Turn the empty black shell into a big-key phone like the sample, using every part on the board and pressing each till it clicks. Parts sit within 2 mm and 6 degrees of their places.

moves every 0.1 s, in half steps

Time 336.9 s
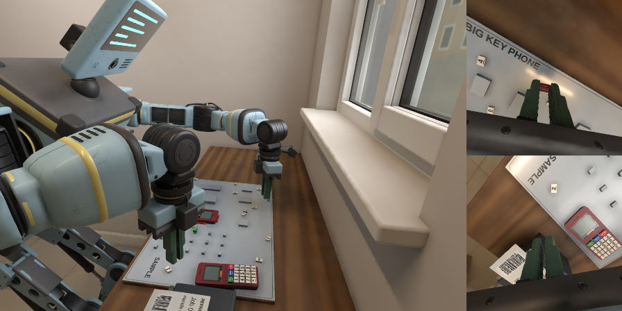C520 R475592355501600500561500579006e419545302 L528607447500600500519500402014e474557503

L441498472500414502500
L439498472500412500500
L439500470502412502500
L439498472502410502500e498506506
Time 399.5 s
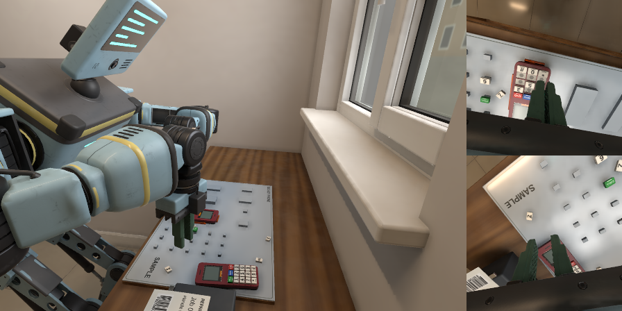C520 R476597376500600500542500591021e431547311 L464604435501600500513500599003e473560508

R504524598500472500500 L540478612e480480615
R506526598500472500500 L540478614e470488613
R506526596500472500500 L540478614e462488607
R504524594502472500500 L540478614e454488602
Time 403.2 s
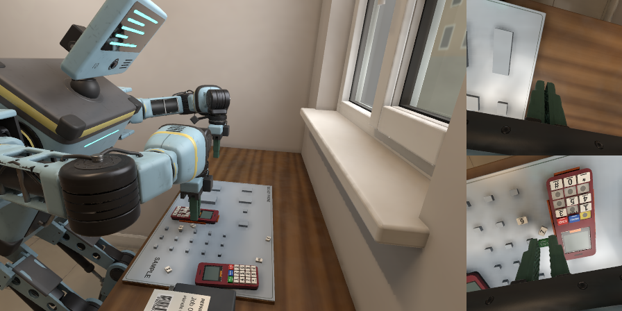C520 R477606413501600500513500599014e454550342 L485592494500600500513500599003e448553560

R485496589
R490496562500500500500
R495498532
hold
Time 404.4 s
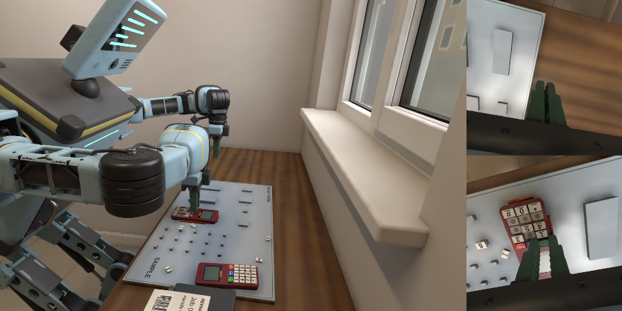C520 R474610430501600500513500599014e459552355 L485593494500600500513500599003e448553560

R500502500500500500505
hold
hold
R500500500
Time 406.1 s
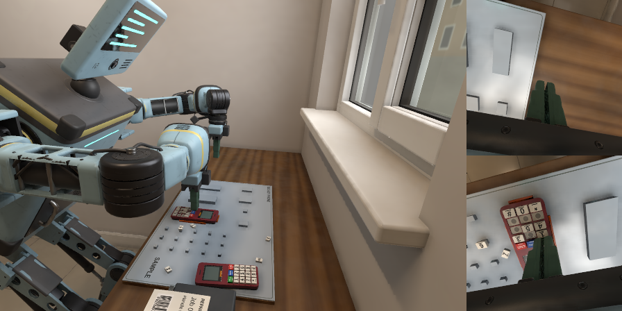C520 R474610430501600500513500599003e459552354 L485593494500600500513500599003e448553560

R500508500
R500506500
R500506500
hold
hold
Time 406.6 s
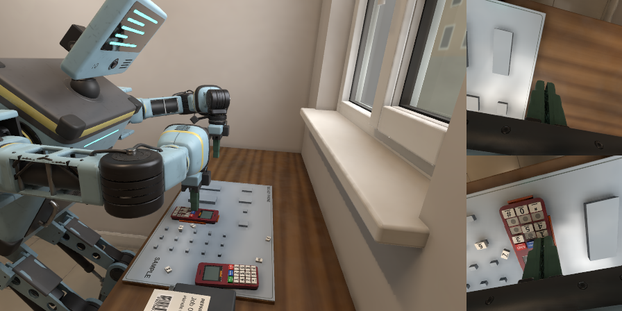C520 R474610430501600500513500599003e459553354 L485592494500600500513500599003e448553560

R500492500
R500478496500504500500
R499476482500520500500e495478484
R495484464500540500518
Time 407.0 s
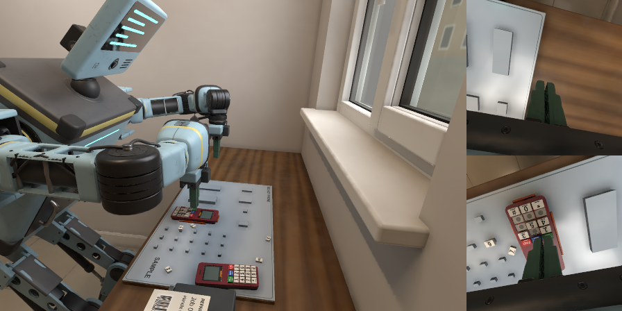C520 R474607427501600500523500597003e458550353 L485592494500600500513500599003e448553560

R492492438500570500500
R491498418500592500500
R491500408500604500500
R489502408500606500500
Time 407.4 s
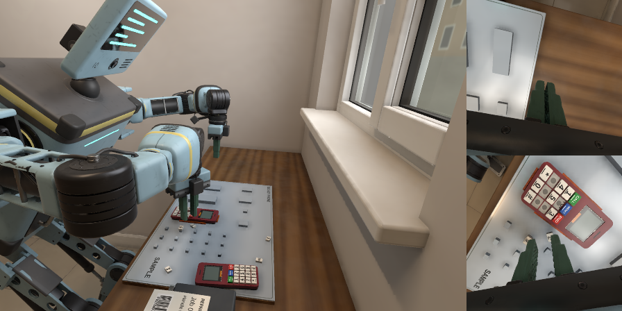C520 R472606410501600500579499561021e453549338 L485593494500600500513500599003e448553560

R487502407500606502500e453494420
R489502408498604502500
R489500408498606500500
R489500410500606500500
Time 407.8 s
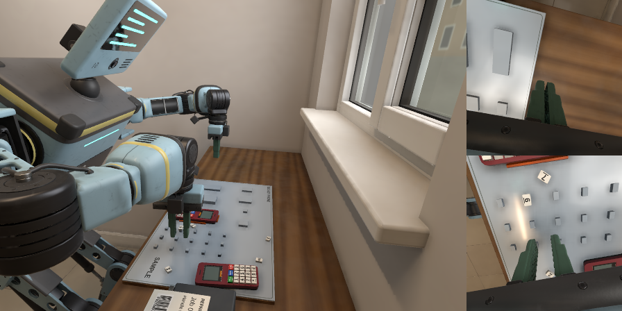C520 R470607392500600500600500497021e442549321 L485593494500600500513500599003e448553560

R489500410500604500500e435498431
R491500412498602500500e438496444
R493500430498580500500e448500456
R494500452500556500500e463500473
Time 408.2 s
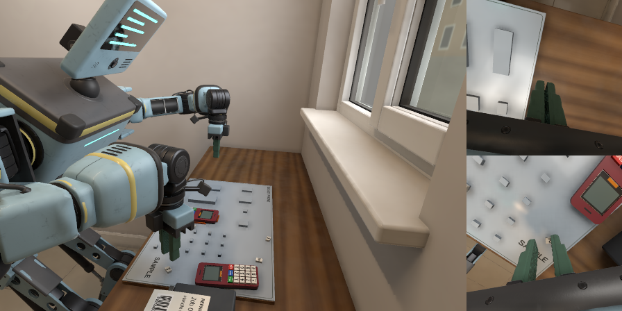C520 R468607373501600500571500429021e428549308 L485592494500600500513500599003e448553560

R497502476500530502500
R500500492
hold
hold
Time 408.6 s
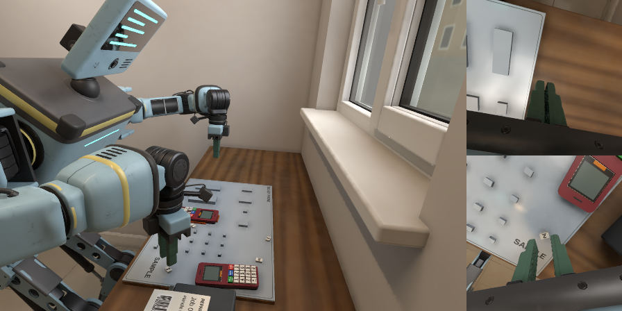C520 R468607371500600500564500423021e426549306 L485593494500600500513500599003e448553560

R500516500
R500532500500498498500
R498534500
R498524500
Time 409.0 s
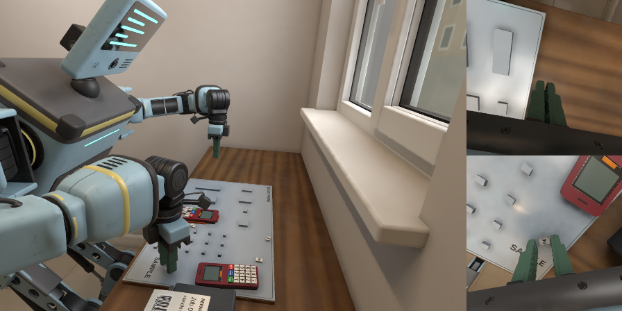C520 R468612371501600500565500424021e426551306 L485593494500600500513500599003e448553560

R500512500
R502504500
hold
R500500500500500500490
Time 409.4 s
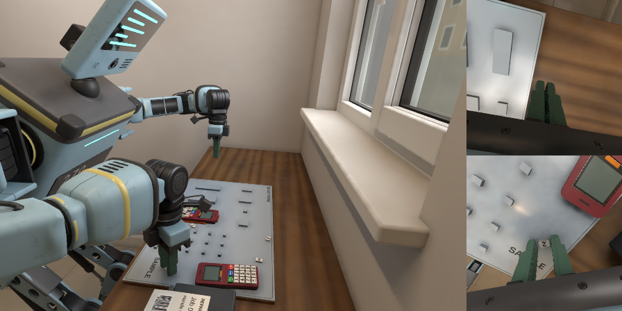C520 R468613371501600500565500424021e426552306 L485593494500600500513500599003e448553560

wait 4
R500500500500500500495
hold
hold
R500482500
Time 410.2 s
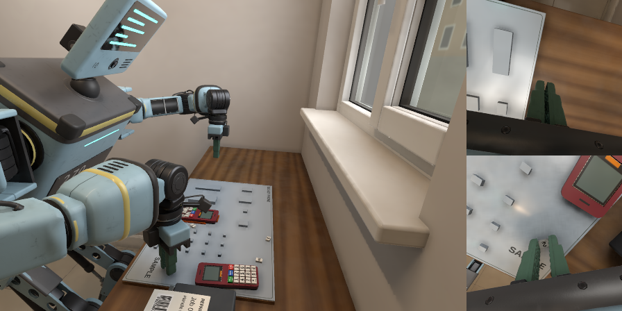C520 R468613371501600500565500424014e426552306 L485593494500600500513500599003e448553560

R500466502500498500500
R501466516500480500500
R501478534500458500500
R504488558500430500500e543488534
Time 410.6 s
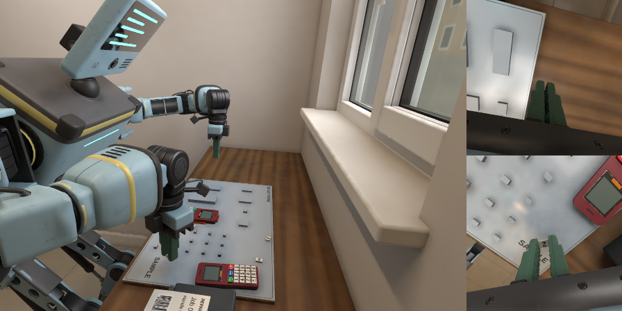C520 R468607376501600500580499440014e428550308 L485593494500600500513500599003e448553560

R503494578500408502500e558488550
R505498586500398502500 L500500500
R505498586500396500500
R503498584500396500500
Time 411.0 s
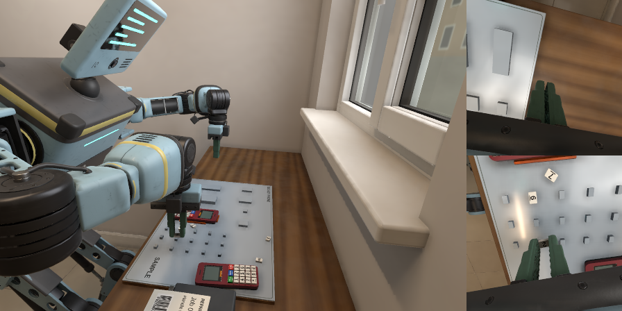C520 R469606394500600500599500511014e441549320 L485593494500600500513500599003e448553560

R503498584502396500500e550496566
R505498588502394500500
R505496586500396498500
R505498586500394500500
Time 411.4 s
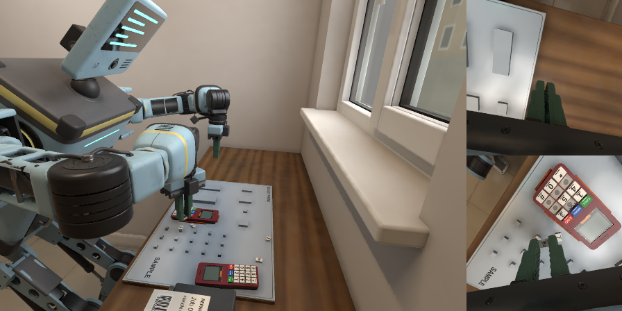C520 R470605413501600499563500578014e452549336 L485593494500600500513500599003e448553560

R505498582502400500500e533502575
R504498566502418500500e524496563
R500498546500444500500
R501500522500470500500
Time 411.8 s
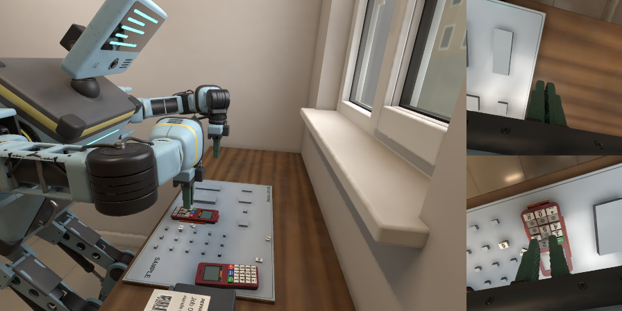C520 R470605426500600499514500599014e457548349 L485592494500600500513500599003e448553560

hold
R500500500
hold
R500502500
R500512500
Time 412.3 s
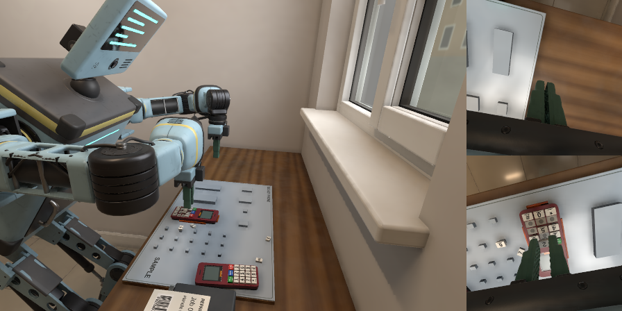C520 R470605426501600500513500599014e457549350 L485593494500600500513500599003e448553560

R500524500502500500500
R500524502
R500518500
R500508500
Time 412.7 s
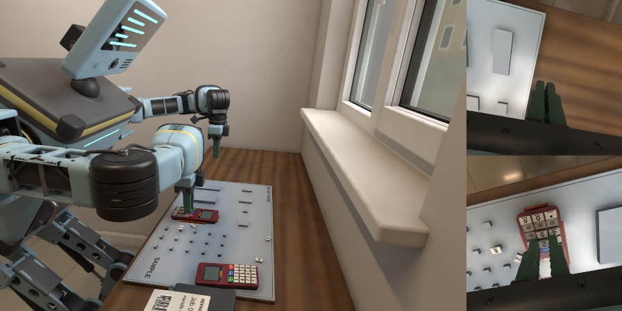C520 R470609426500600501512499599014e457551350 L485593494500600500513500599003e448553560

R500504500500500500515
R500502500500500500505
hold
R500500500
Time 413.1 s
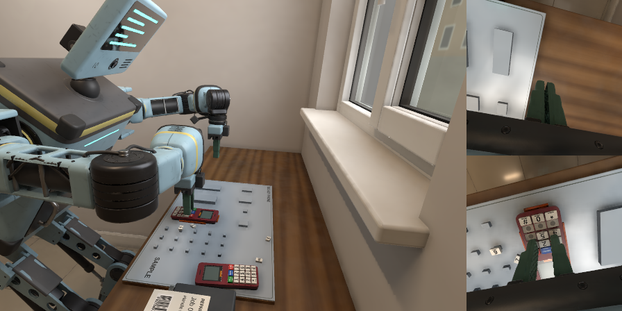C520 R470610426500600500513500599019e457552350 L485593494500600500513500599003e448553560

hold
R500496500
R500492500
hold
